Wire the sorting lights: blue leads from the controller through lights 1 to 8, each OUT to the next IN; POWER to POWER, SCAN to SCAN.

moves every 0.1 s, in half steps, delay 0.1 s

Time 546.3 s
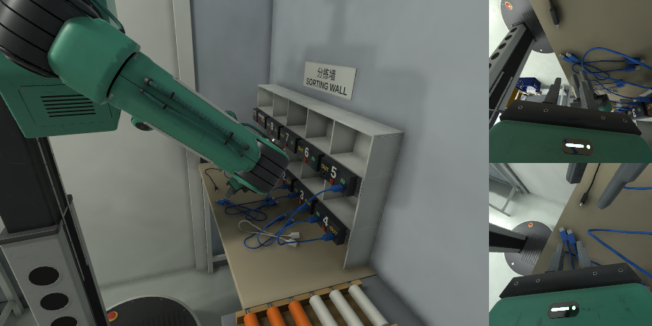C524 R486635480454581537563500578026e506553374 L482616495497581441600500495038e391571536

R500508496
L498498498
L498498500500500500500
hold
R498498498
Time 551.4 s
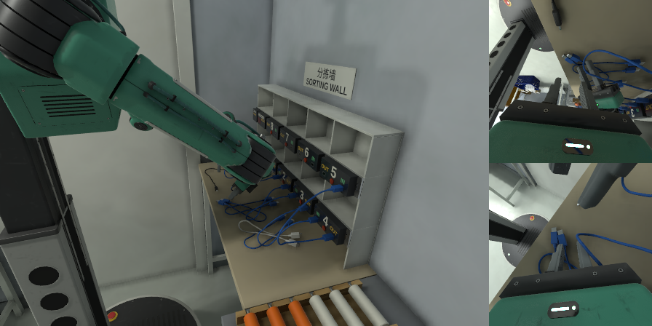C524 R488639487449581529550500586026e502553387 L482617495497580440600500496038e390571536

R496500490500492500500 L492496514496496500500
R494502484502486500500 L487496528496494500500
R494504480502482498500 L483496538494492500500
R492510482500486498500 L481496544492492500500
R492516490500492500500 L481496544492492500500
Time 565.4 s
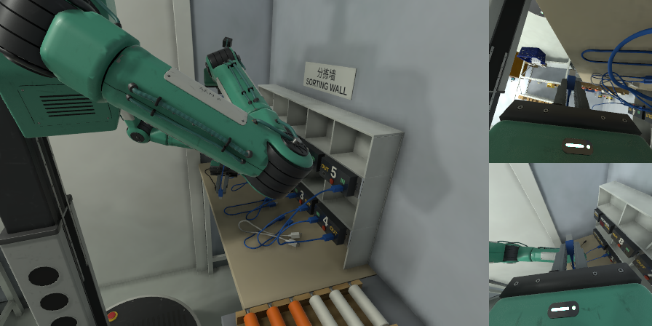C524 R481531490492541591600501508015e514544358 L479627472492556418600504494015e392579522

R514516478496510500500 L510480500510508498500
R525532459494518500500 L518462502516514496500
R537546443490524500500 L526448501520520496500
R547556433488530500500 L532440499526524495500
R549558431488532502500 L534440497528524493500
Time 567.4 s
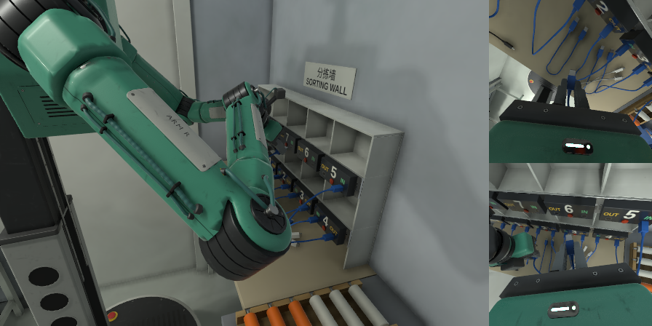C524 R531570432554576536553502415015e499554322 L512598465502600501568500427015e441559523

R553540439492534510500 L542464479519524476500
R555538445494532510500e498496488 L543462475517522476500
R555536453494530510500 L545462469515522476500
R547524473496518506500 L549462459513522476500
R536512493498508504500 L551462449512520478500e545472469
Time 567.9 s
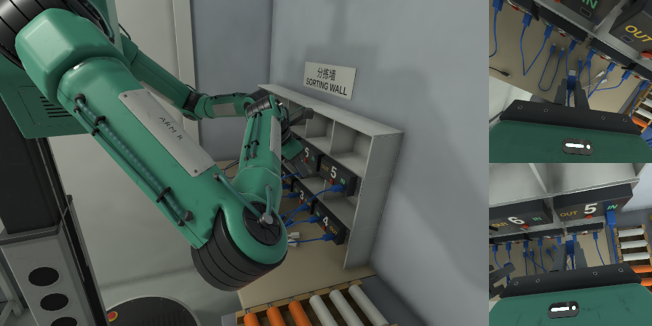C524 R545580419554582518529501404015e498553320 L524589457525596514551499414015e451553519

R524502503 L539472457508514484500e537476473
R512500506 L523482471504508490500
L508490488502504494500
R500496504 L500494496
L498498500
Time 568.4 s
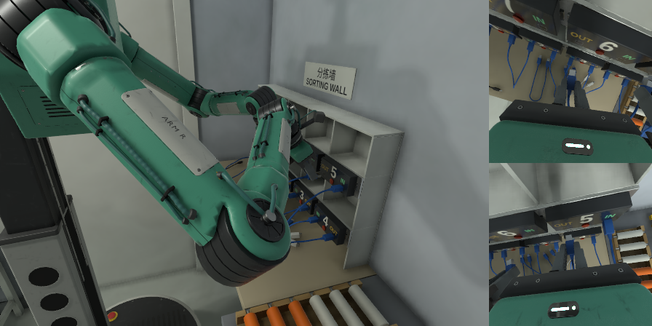C524 R549581420554583517528501404015e499553321 L531584450534593516545499411015e457550515

hold
L498498500500502500500
hold
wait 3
R496498502 L496498504
R494498504 L494498506
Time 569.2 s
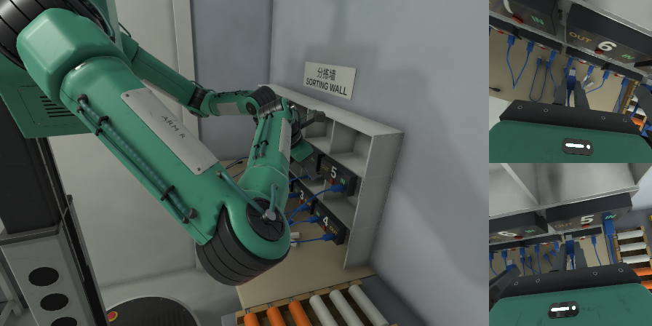C524 R549581420554583517528501404015e499553321 L531584450534593515544499410015e457550515

hold
hold
hold
R504498506500500498500
R508500510500502496500
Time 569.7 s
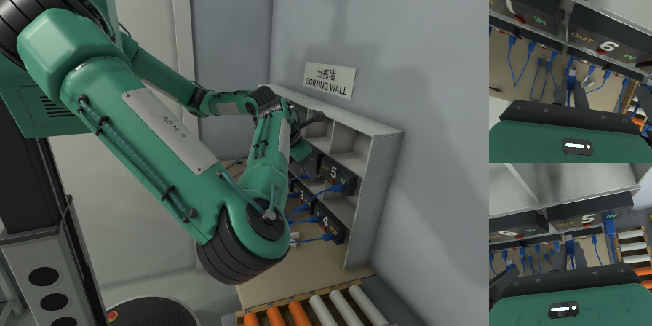C524 R549581420554582517528501404015e499553322 L531584450534593515544499410015e456550515

R512500512
R512498510500500498500
R512496506
R512498504
R512498504
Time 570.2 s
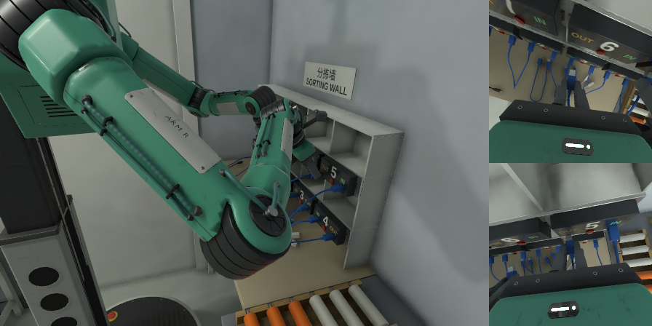C524 R552581423555582517528501404015e500553324 L531584450534593515544499410015e456550515

R516498506
hold
R516498506
hold
hold
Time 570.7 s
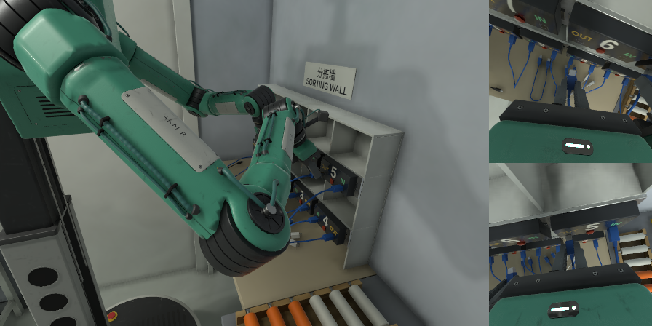C524 R552581423554583516528501404015e500553325 L530584450534593515544499410015e456550515

R506498502
R498498500
R488498496
R482498496
R480496496
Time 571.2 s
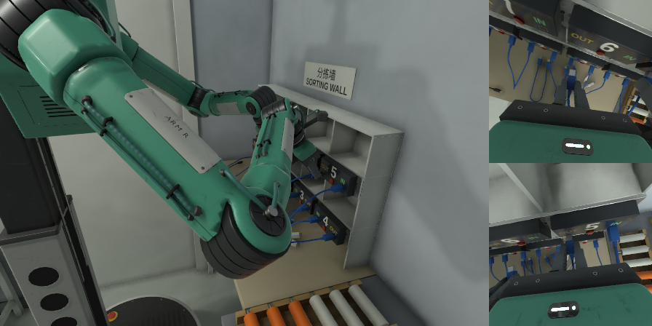C524 R552581422555582517528501404015e499554324 L531585451534593515544499410015e457550515

R486496496
hold
hold
hold
hold
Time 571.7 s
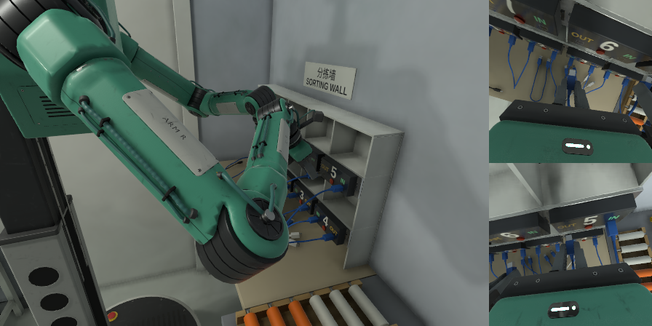C524 R550581422555582517528501404015e499554323 L531584450534593515544499410015e456550515

hold
hold
R500498502500500498500
R504498502500500496500
hold
hold
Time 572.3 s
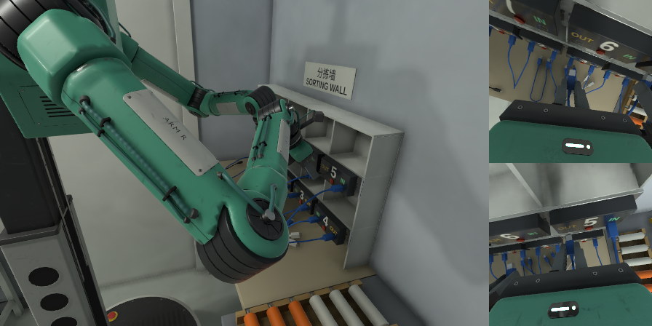C524 R550581422557581517528501404015e499554323 L531584450534593515544499410015e456550515

R498498500
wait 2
R504498502
R510498504502498500500
R514498506
R514498506500500500500
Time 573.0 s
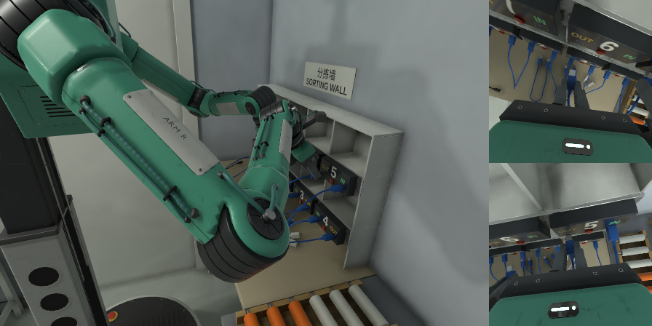C524 R553581422556581518529501404015e499554323 L531584450534593515544499410015e456550515

R512498506
R514500506
hold
R508500504
hold
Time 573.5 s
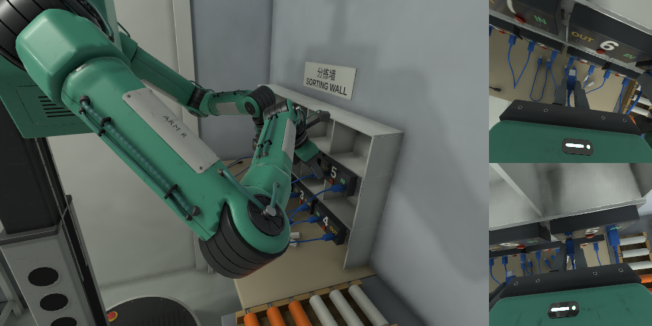C524 R554581423556581517529501404015e500553325 L530584450534593515544499410015e456550515

hold
R514500506
R522502508e510492506
R526502509
R528502509
R526502507
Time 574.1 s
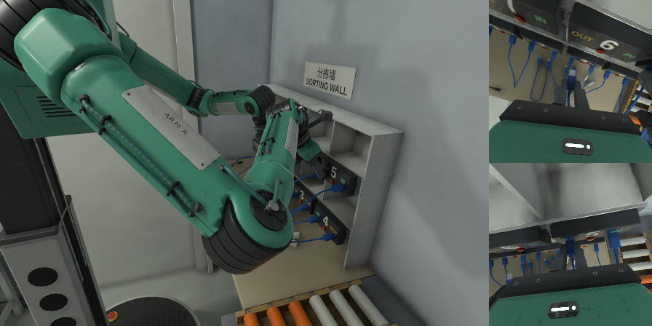C524 R555581423555582517528501404015e501552326 L530584450534593515544499410015e457550515

hold
hold
R518502506 L504502502
R510502502
R500500500
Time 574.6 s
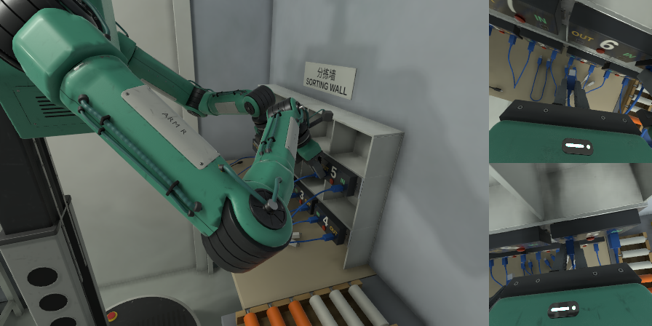C524 R555581423555582517528501404015e501552325 L530584450534593515544499410015e457550515

R494500500
R494500500
hold
hold
hold
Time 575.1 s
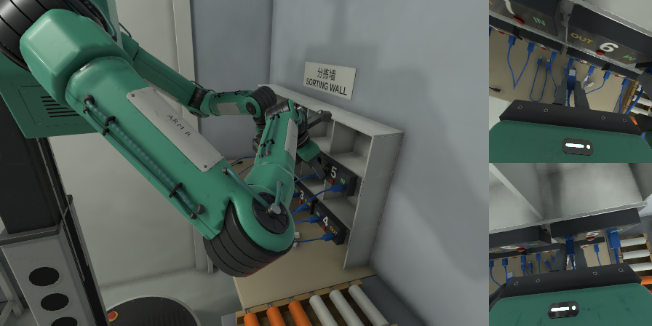C524 R555581423557581518528501404015e500553324 L531584450534593515544499410015e457550515

R494500500500500500511
hold
hold
hold
R498496500
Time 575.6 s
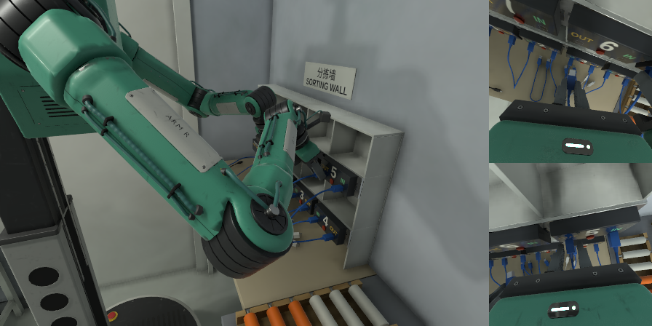C524 R555582423556581518528501404026e500553324 L531584450534593515544499410015e456550515

R496488500 L500498498502502496500
R492478498 L502496492502504494500
R488468488500496500500 L506494478504510490500
R483468472500492500500 L511490466506514484500
R481488448500486498500 L521486446508516480500
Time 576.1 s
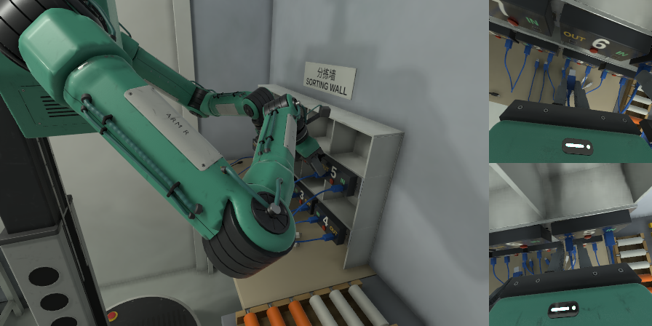C524 R553576420556581519531501405026e500551321 L532584446542589516538498408015e458550513

R479512430502480498500 L531482433508516480500
R481518434502482498500 L539486443508512482500e531484461
R483514452502488498500 L541492465504508488500
R486508478500494498500 L534498489502504494500
R490502496 L524500505
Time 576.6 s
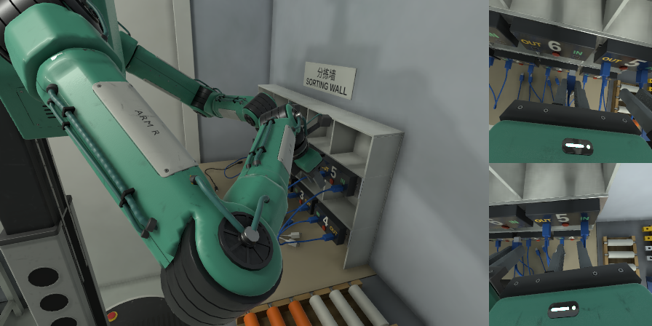C524 R549580406555579527543501410026e493546303 L542581434554583516529499404015e464547505

R494500502 L512500508
R496500500500498500500 L504498504
hold
hold
hold
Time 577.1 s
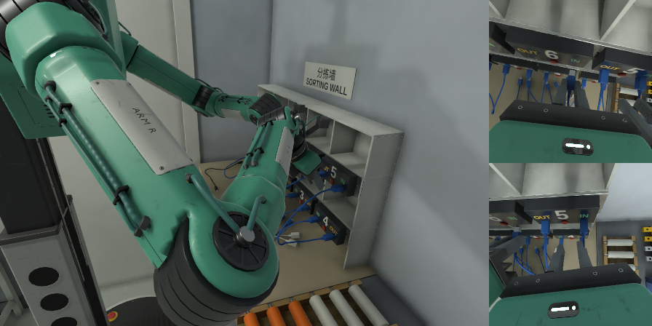C524 R549580406555579528544501410026e492545302 L544581435554582516529499404015e464546505

hold
hold
hold
L504500504498502500500
L512500508
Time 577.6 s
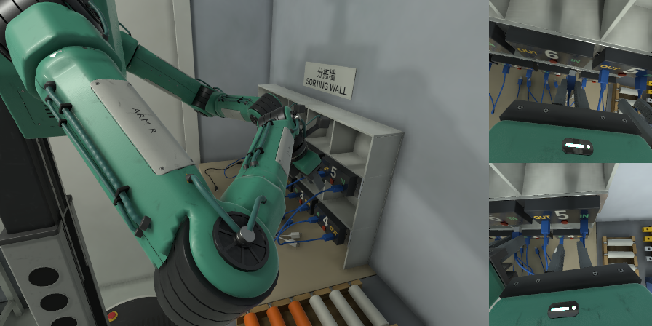C524 R549580406555579527543501410026e492545302 L545582435554583515529499404015e464546505

L516500510498502502500
L518498508500502500500
L520498508
L524500511
L528500513
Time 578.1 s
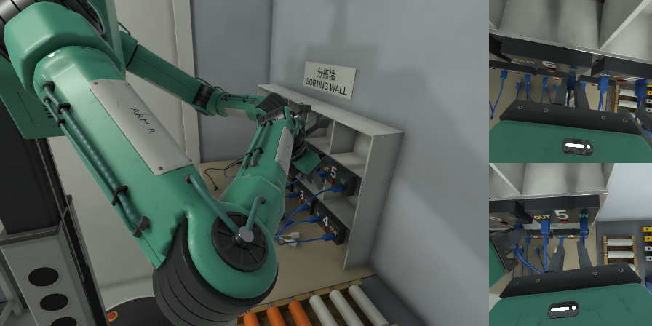C524 R548580406555579527543501410026e492545302 L549582436553583514527498404015e465545504

L532502515
L532502515
hold
hold
R502500502
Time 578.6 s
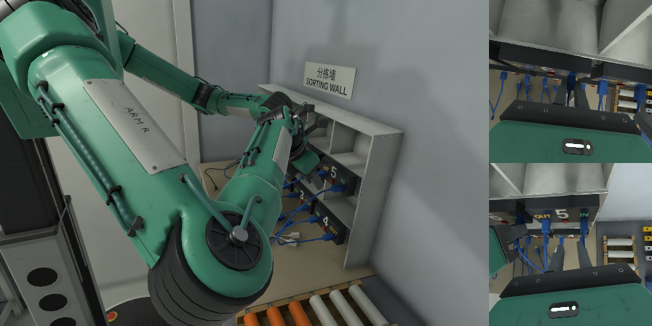C524 R548580406555579528544501410026e492545302 L550582437552584514527498404015e466545503

hold
L516502510
L508500508
L500500506
L494500504e498498508
L492500504
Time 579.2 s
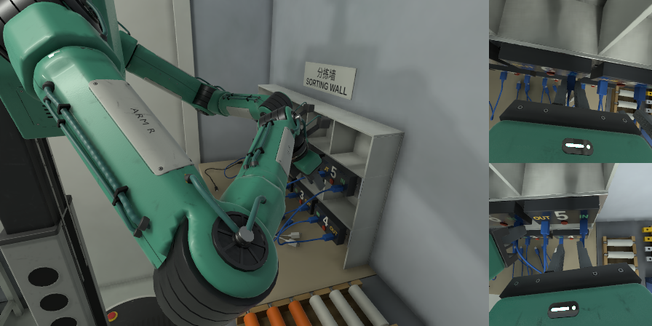C524 R549580406554579527543501410026e492545302 L550582437553584514528498404015e466545504

hold
hold
L494500502500500498511
hold
hold
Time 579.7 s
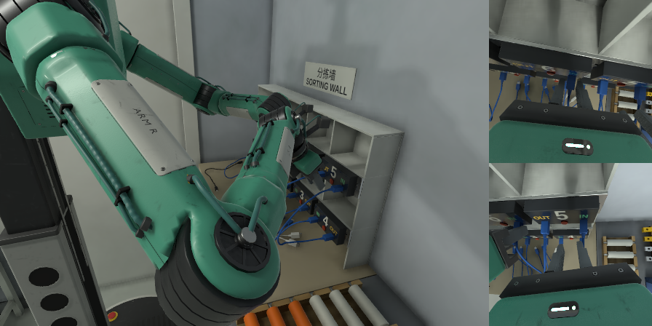C524 R549580406555579527543501410026e492545302 L550582437554583514527498404026e465545505

hold
R492498506 L496492502
R482496514 L494480500
R467496531 L488470506500498502512
R451494551500498498500e511524540 L476464517498498506500
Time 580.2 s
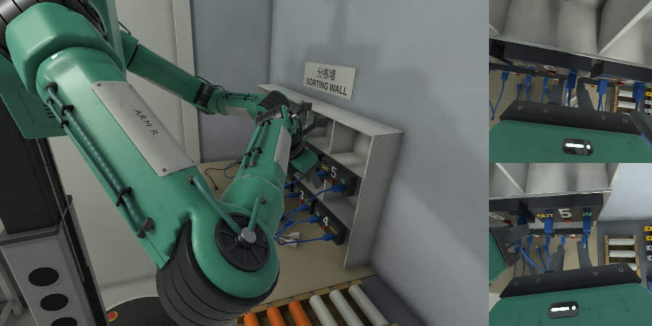C524 R545580409555579528543501410026e492547304 L549579437554583514528498404026e465544505

R441494569e515532558 L457470537496496514500
R440494579e516540574 L435484561493492526500
R440502587e514546586 L424498580489488532500
R446510591e510546594 L422506586487488532500
R454524593e504544596 L424512586489486530500
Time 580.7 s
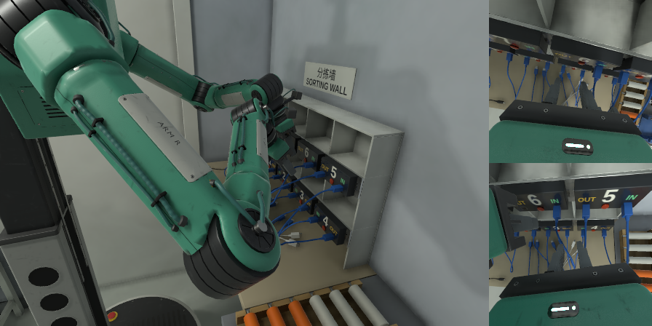C524 R531580429555579528544501410026e496558323 L534576453534593511535498406038e459545518

R464540593500502500500e496540594 L426520588489482528500
R476554589e492536590 L430526586489480526500
R484562586500502502500e488532586 L432528583488478522500
R490566584500504502500e486530584 L434528577488478520500
R492566584500504502500e484524586 L435526571488478518500
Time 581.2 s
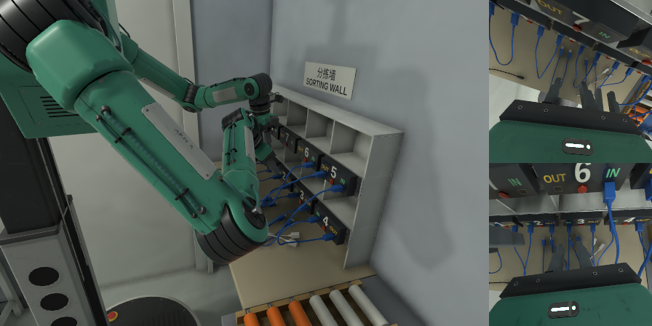C524 R526594453555580526542501409026e493567347 L516582475512599504551497414038e443550533

R494568584500504502500e482520588 L435526567488476518500
R496566582498506502500e482516588 L435522563488476518500e439504543
R496568576498506502500e480512584 L437522557488476516500e443486551
R497570566500506504500e478510574 L441522549488476514500e445484549
R497574546e477510552 L447522537486476514500e449494533
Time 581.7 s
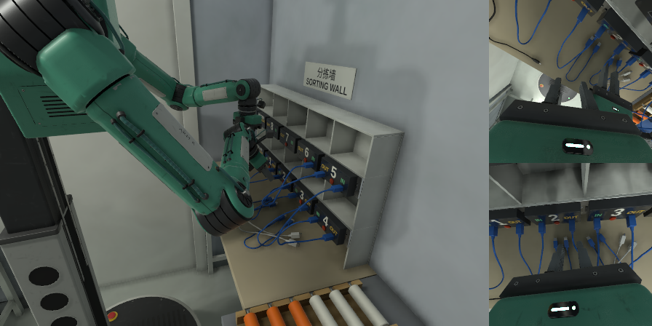C524 R525613474554581522537501407026e488571369 L500589491497600494569498427038e426549546

R498576522e479510530 L451522527486478514500
R500574504e482510514 L458520519486480514500
R500574496e482510510 L462520513486480512500
R500564496e484510510 L468516509486482510500
R500544498e488506508 L478510506490488506500
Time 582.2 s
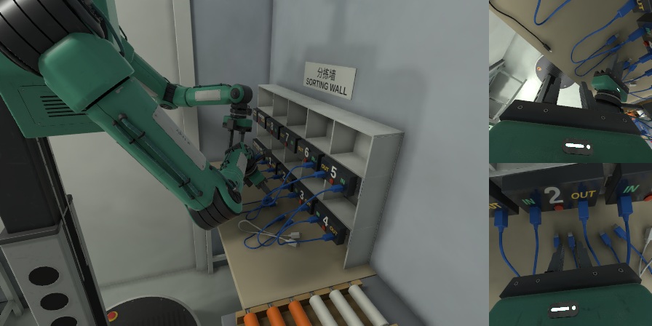C524 R524632478553582522536501407026e483574374 L490594497488597480581498442038e414551551

R498524498e494502506 L486506502494494504500
R500512496
R500504496 L496500498
L498500498500498500500
hold
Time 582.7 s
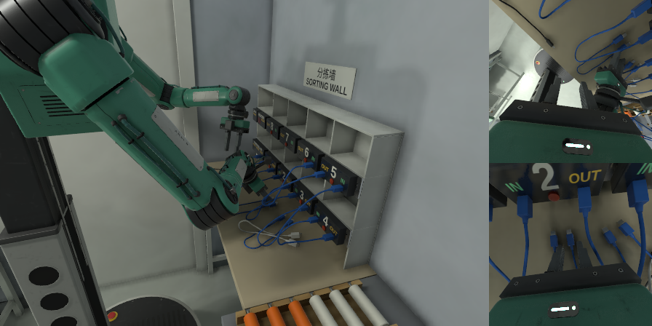C524 R525636478553582522537501407026e482575374 L488595498487596476583498444038e412551551

hold
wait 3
L500498496
R500498494 L500498492
R502498494 L500496492
hold
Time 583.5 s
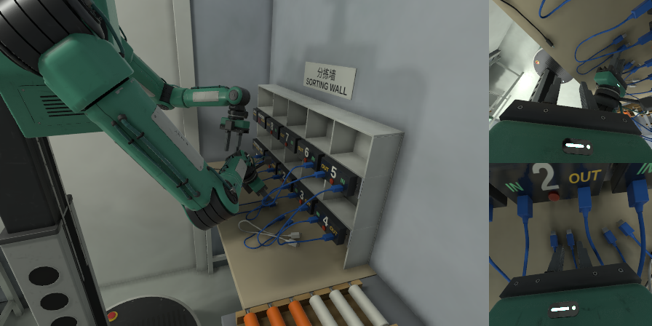C524 R525636477553582522537501407026e482575374 L488596497487596476583498445038e412551551

hold
hold
R502506500500498500500
R508514502500496500500
R512524504500494500500
R516528506500494500500
